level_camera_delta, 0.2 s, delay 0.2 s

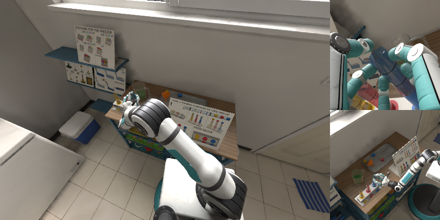R -244 607 604, 3 0 100, 0 100 0, 53, tips 0 -39 147, 21 -7 146, 21 25 148, -21 25 148, -20 -6 146. Base. Camera 818, 0 79 61, 100 0 0

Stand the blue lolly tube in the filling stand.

R496503499500500500485t500500500i485504492m490493496r510493496l514504493 B500500500
